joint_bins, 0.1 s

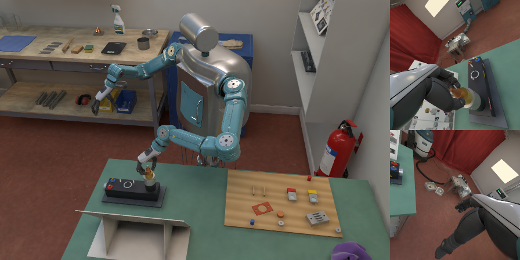R joints 29 47 -16 118 40 -90 31, 472 -315 249, 0 0 -100, 100 0 0, 96, tips 15 -12 123, 21 106 124, 4 106 125. L joints 74 49 -87 116 42 -68 66, 475 174 197, -1 0 -100, -99 16 1, 26, tips 15 -26 124, 24 -68 125, 6 -68 125. Torso joints 449. Base. Camera 866 1157 1283, -43 -64 -64, -83 56 -1

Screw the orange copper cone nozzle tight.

128 128 128 128 128 128 128 255 128 128 128 128 128 128 128 128 128 125 114 130 122 123 95 165 70 128 128 128 128 128 128 128 128 128 129 128 128 128
